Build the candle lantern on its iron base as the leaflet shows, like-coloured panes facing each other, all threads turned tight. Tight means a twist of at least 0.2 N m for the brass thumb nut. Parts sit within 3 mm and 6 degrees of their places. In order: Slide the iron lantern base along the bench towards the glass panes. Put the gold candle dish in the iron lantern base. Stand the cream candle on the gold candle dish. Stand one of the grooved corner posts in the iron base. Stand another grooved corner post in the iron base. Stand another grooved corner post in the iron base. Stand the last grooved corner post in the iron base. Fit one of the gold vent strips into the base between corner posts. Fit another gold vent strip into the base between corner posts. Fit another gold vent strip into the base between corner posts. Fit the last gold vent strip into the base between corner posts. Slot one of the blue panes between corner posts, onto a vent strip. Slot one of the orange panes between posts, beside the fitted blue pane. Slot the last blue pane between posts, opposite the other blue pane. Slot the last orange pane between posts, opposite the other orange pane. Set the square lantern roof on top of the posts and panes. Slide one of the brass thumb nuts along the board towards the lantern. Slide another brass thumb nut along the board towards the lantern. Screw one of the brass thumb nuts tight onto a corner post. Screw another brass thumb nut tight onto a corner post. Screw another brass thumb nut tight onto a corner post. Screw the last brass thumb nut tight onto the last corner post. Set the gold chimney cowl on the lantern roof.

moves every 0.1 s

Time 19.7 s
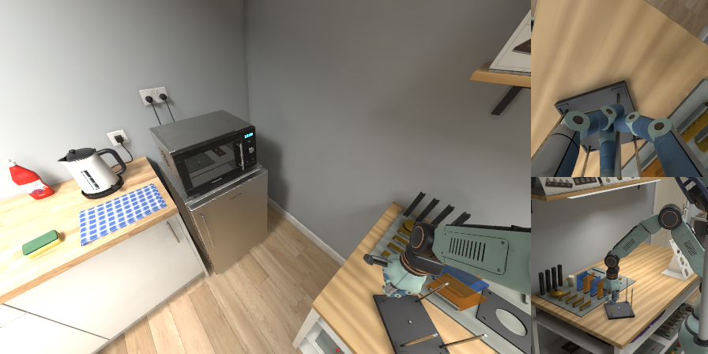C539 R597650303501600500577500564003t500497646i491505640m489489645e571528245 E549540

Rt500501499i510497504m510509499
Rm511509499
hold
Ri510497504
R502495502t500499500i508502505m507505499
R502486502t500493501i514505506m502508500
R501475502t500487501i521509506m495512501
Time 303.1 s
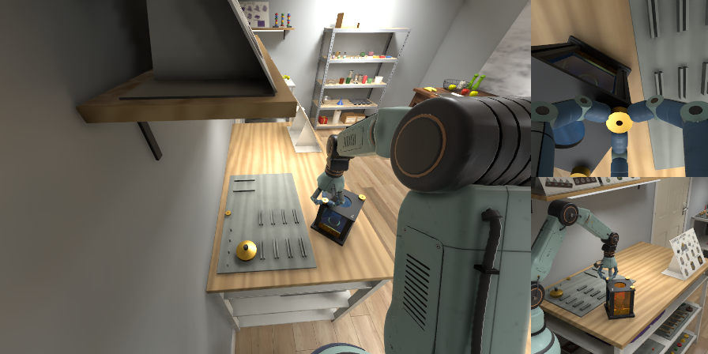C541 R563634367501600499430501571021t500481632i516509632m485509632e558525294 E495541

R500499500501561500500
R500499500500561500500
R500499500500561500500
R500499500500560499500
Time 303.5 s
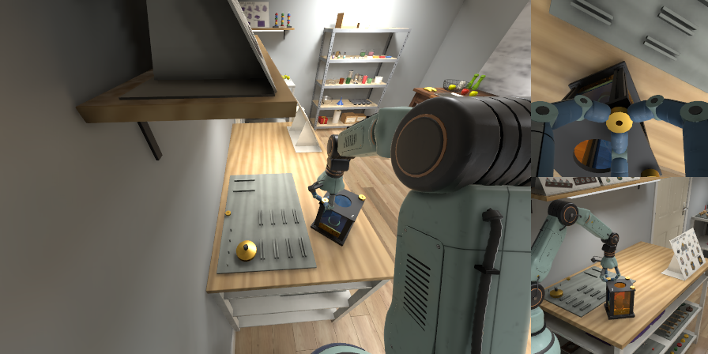C541 R563634367500600499513501599021t500481632i516509632m485509632e559525294 E495541

R499499500500560499500
R499499500501559500500
R500499500501560500500
R500499500500560499500m509493493
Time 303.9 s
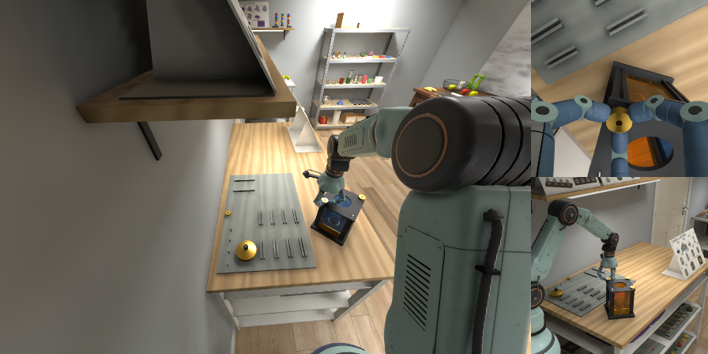C541 R563634367500600499586500552021t500481632i516509632m485509633e559525294 E495541

R499499500500560499500
R499499500501560500500
R500499500501560500500
R500499500500560499500
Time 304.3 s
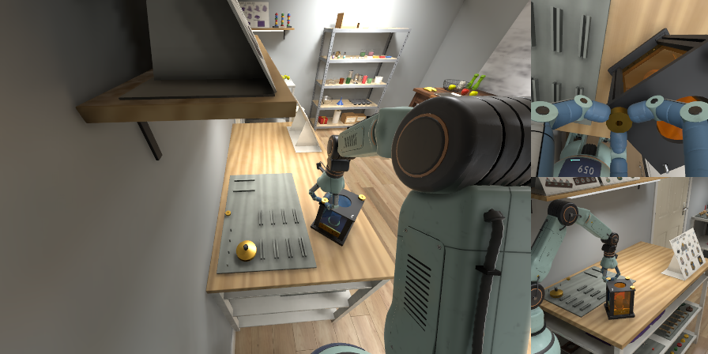C541 R563634367500600499594500465021t500481632i516509632m484508633e559525294 E495541

R500499501500560499500t500505498i493496496m508495495
R500499501500561500500t500502499i497499498m503498498
R500499501501556500500t500499500i501500500m499500500
R500499501500535499500t500497500i503501500m497501500
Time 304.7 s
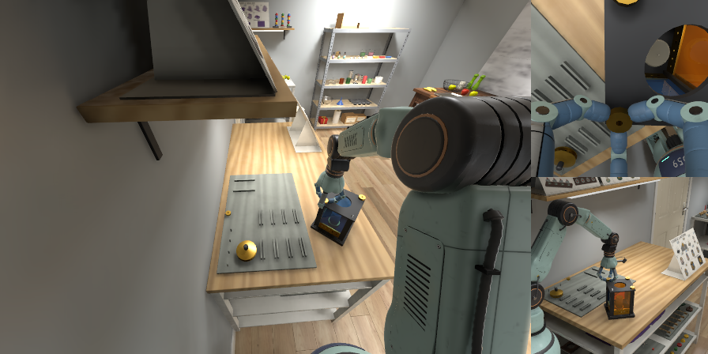C541 R563634367500600499532499405022t500481632i516510632m483509633e559525294 E495541

R500499500500512499500t500495500i504502500m497502500
R500500500500502500500m498501499
Rt500498500
R500500500500496500500m498501500
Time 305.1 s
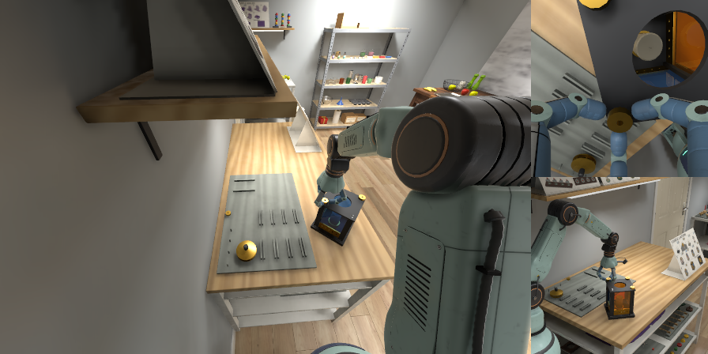C541 R563634367500600499522499402030t500476632i520511632m480510633e559525294 E495541

R500500500500475500500
R500500500499452500500m499501500
R500500500499442500500
R500500500500440501500
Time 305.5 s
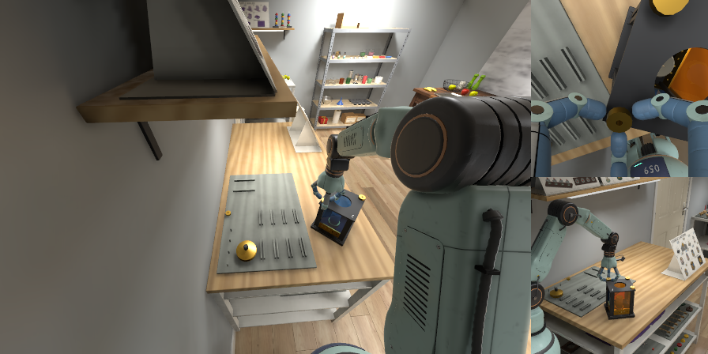C541 R563634367501600499572499431031t500476632i520512633m479511633e559525294 E495541

R500501500500440501500
R500501500500440500500
R500501500500439500500
R500500500499440501500
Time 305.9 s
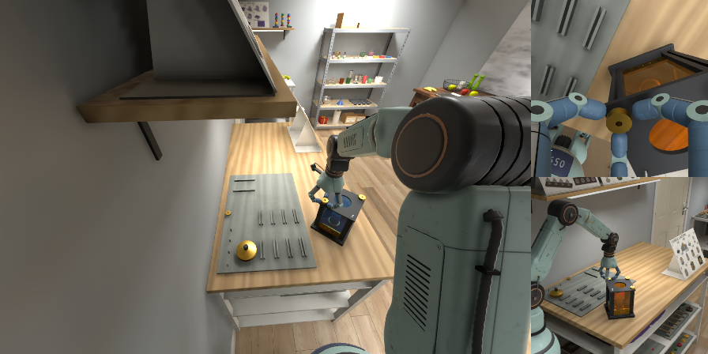C541 R563634367501600500599499514031t500476632i520512633m479512633e559525294 E495541

R500500499499440501500
R500500500500441500500
R500500500500440500500
R500500500499439500500
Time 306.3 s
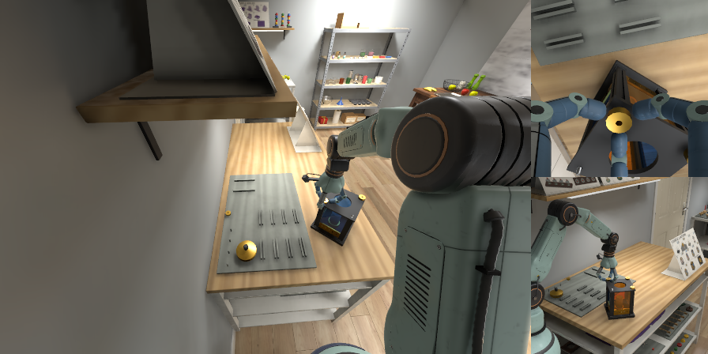C541 R563634367501600499551500586031t500476632i520512633m479512633e559525294 E495541

R500500500499440501500
R500500500500440501500
R500500500500440500500
R500500500500440500500
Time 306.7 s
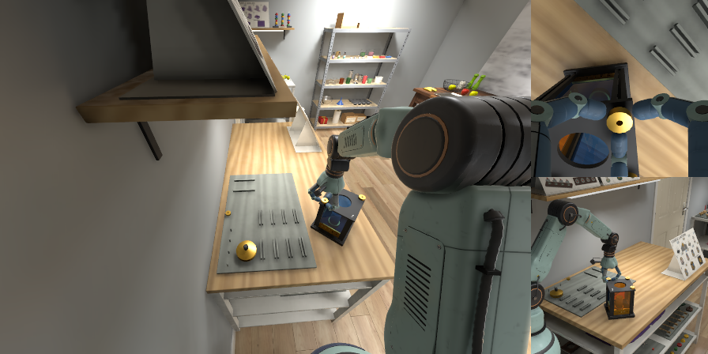C541 R563634367500600499463501593031t500476632i520512633m479512633e559525294 E495541

R500500500500441500500
R500500500499440500500
R500500500499439500500
R500500500500440501500
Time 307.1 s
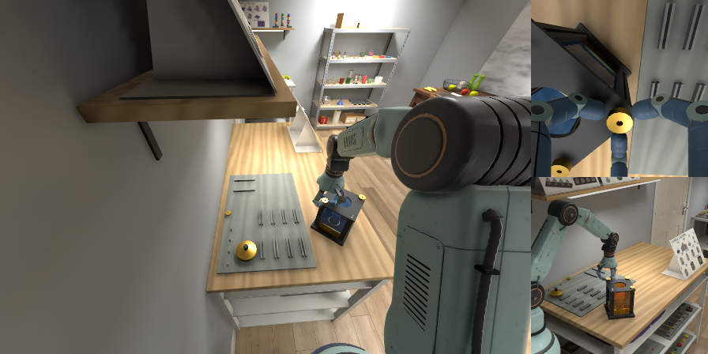C541 R563634367501600499405501530031t500476632i520512633m479512633e559525294 E495541

R500500500500440501500
R500500500500441500500
R500500500500440500500
R500500500500440500500t500505500i496498500m505498500
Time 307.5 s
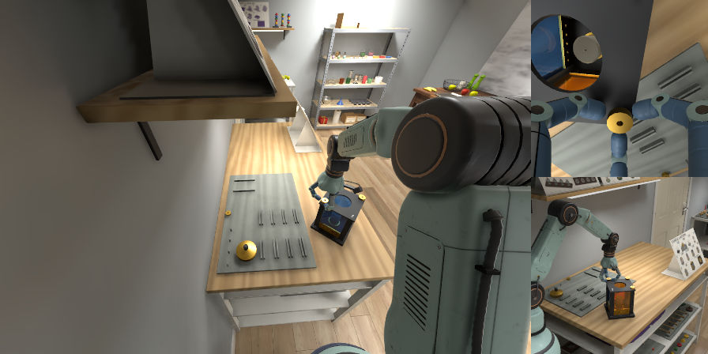C541 R563634367500600499417500444031t500476632i520512633m479512633e559525294 E495541

R500500500500440500500
R500500500500443500500i496498500
R500500500500464500500t500503500i496498500m505497500
Rt500500499i498498498m503499498
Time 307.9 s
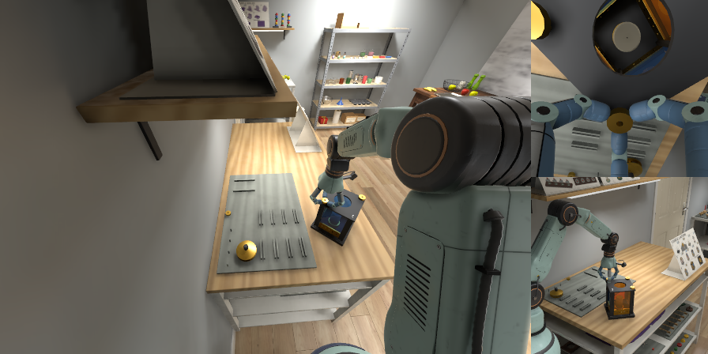C541 R563634367500600499478499403023t500481632i517510633m483509633e559525294 E495541

Rt500503498i494496496m507497496
R500500500500500500500t500506496i490494493m510495492
Rt500505497i491495494m509496494
R500499500500504500500m509496494
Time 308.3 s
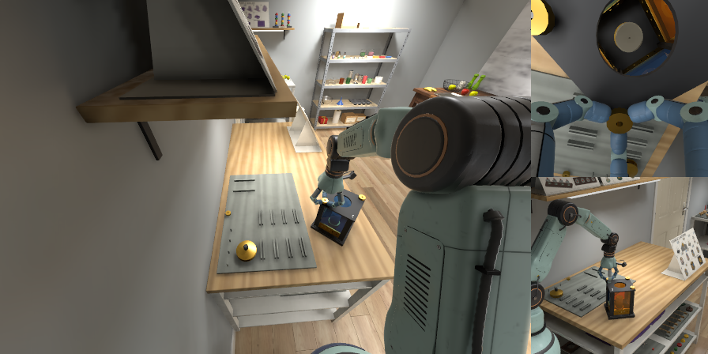C541 R563634367501600499479499402021t500482631i516509632m484509632e559525294 E495541

R500499500500525500500i492495494
R500499500500548500500
R500499500500558500500t500505497i491495494m510495494
R500499500500559500500i490495494
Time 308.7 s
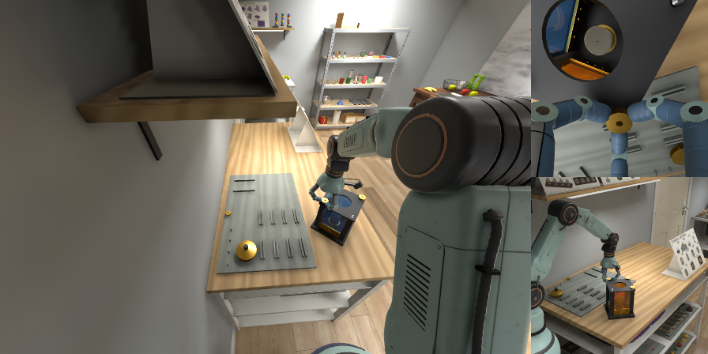C541 R563634367500600499421500439021t500481631i516509632m484509632e559525294 E495541

R500499500500560500500
R500499500500560499500
R500499500500560499500
R500499500500560500500
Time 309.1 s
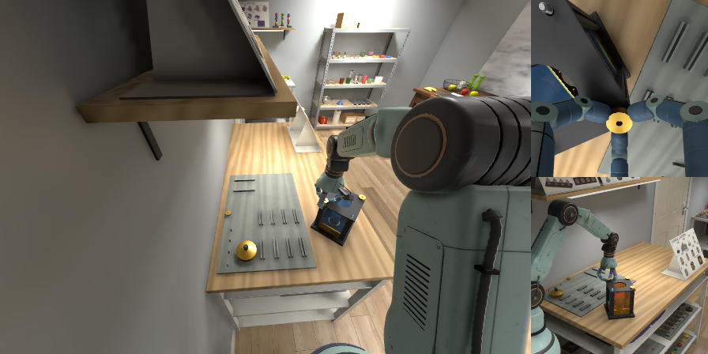C541 R563634367501600499403501523021t500481632i516509632m485509632e559525294 E495541

R500499500500560500500
R500499500500561500500
R500499500501560499500
R500499500501559499500
